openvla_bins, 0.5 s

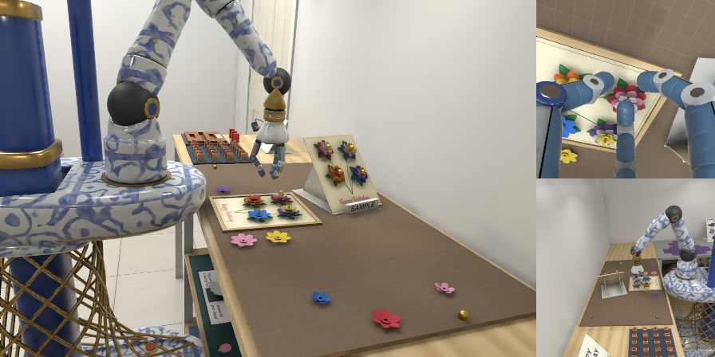R 5 -18 1048, -7 95 32, 99 4 13, 25, tips 0 -20 147, 18 10 147, -18 10 146. Base. Camera 402, 7 -95 -32

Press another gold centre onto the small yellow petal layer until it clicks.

71 105 196 128 128 127 45 128 128 128 128 128 128 128 128 128 128 128 128
